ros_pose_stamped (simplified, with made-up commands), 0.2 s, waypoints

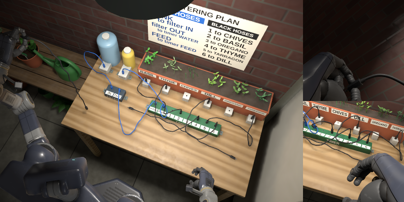R 357 -371 1041, -1 42 -91, 100 3 0, 29, tips 15 25 124, 24 69 126, 6 69 125, -10 40 66, -21 39 60. L 419 415 1545, 92 10 -37, -36 -8 -93, 2, tips 19 -34 106, 19 -56 107, 6 -46 62, -10 -43 56, -22 -42 51. Base. Camera 76 -327 2372, 36 22 -91, 48 -87 -2
right_pose: {position: {x: 0.3567, y: -0.3713, z: 1.0415}, orientation: {x: -0.679, y: -0.701, z: -0.150, w: 0.156}}
right_gripper: {position: 0.0289}
right_thumb: {thumb_x: 0.0148, thumb_y: 0.0248, thumb_z: 0.1244}
right_index: {index_x: 0.0239, index_y: 0.0686, index_z: 0.1256}
right_middle: {middle_x: 0.0059, middle_y: 0.0688, middle_z: 0.1249}
right_ring: {ring_x: -0.0099, ring_y: 0.0401, ring_z: 0.0663}
right_little: {little_x: -0.0213, little_y: 0.0388, little_z: 0.0596}
left_pose: {position: {x: 0.4187, y: 0.4153, z: 1.5455}, orientation: {x: -0.628, y: 0.540, z: -0.383, w: 0.409}}
left_gripper: {position: 0.0016}
left_thumb: {thumb_x: 0.0194, thumb_y: -0.0342, thumb_z: 0.1063}
left_index: {index_x: 0.0189, index_y: -0.0561, index_z: 0.1070}
left_middle: {middle_x: 0.0065, middle_y: -0.0455, middle_z: 0.0624}
left_ring: {ring_x: -0.0101, ring_y: -0.0431, ring_z: 0.0560}
left_little: {little_x: -0.0217, little_y: -0.0416, little_z: 0.0512}
base: {forward: 0.0000, left: 0.0000, turn_left: 0.000}

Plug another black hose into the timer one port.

right_pose: {position: {x: 0.3564, y: -0.3714, z: 1.0418}, orientation: {x: -0.679, y: -0.701, z: -0.151, w: 0.156}}
right_gripper: {position: 0.0284}
right_thumb: {thumb_x: 0.0149, thumb_y: 0.0248, thumb_z: 0.1245}
right_middle: {middle_x: 0.0058, middle_y: 0.0681, middle_z: 0.1249}
right_ring: {ring_x: -0.0100, ring_y: 0.0401, ring_z: 0.0659}
right_little: {little_x: -0.0208, little_y: 0.0388, little_z: 0.0599}
left_pose: {position: {x: 0.4184, y: 0.4150, z: 1.5461}, orientation: {x: -0.629, y: 0.540, z: -0.382, w: 0.409}}
left_gripper: {position: 0.0000}
left_thumb: {thumb_x: 0.0210, thumb_y: -0.0413, thumb_z: 0.1029}
left_index: {index_x: 0.0205, index_y: -0.0495, index_z: 0.1037}
left_middle: {middle_x: 0.0065, middle_y: -0.0456, middle_z: 0.0623}
left_ring: {ring_x: -0.0102, ring_y: -0.0434, ring_z: 0.0558}
left_little: {little_x: -0.0210, little_y: -0.0408, little_z: 0.0517}
